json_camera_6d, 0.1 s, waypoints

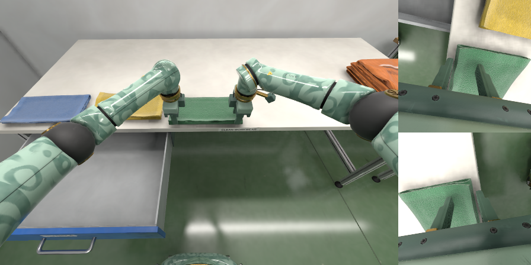R 149 -64 662, -1 49 87, 1 87 -49, 42. L -93 -65 661, 1 48 88, -1 -88 48, 42. Base. Head 0 52. Camera 1321, 0 -62 -79
{"right": {"position": [0.149, -0.064, 0.662], "rotation": [1.000, -0.007, 0.012, 0.012, 0.873, -0.488], "gripper": 0.042}, "left": {"position": [-0.093, -0.065, 0.661], "rotation": [-1.000, 0.012, 0.003, -0.009, -0.876, 0.482], "gripper": 0.042}, "base": [0.000, 0.000, 0.000], "head": [-0.001, 0.908]}

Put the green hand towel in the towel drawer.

{"right": {"position": [0.148, -0.061, 0.671], "rotation": [1.000, -0.010, 0.024, 0.020, 0.880, -0.474], "gripper": 0.042}, "left": {"position": [-0.094, -0.060, 0.669], "rotation": [-1.000, 0.025, -0.007, -0.025, -0.885, 0.465], "gripper": 0.043}, "base": [0.000, 0.000, 0.000], "head": [-0.003, 0.908]}
